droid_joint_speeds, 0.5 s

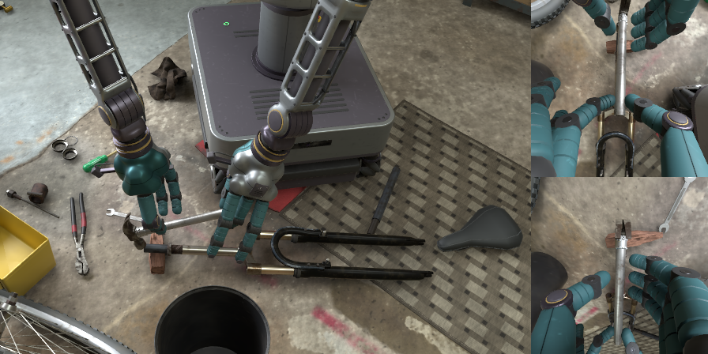R joints 62 96 15 72 82 -11 39, 471 -425 186, 15 17 -97, -98 18 -12, 36, tips 0 -33 232, 37 31 234, 0 31 235, -37 30 234. L joints -14 117 -4 56 36 11 -27, 504 -260 221, -5 -37 -93, -99 13 0, 15, tips 0 24 231, 37 -125 232, 0 -20 234, -37 -125 232. Torso joints 20. Camera 1372 -420 1402, -62 18 -76, 20 98 7

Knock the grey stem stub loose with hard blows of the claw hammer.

[0.48, 0.33, 0.69, -0.32, 0.68, -0.42, -1.45, 0.82, 0.000, 0.000, 0.000, 0.000, 0.000, 0.000, 0.000, 0.000, 0.000, 0.000, 0.000, 0.000, 0.00, -0.01, 0.00, 0.01, 0.00, 0.00, 0.00, 1.00, 0.000, 0.000, 0.000, 0.000, 0.000, 0.000, 0.000, 0.000, 0.000, 0.000, 0.000, 0.000, -0.002]
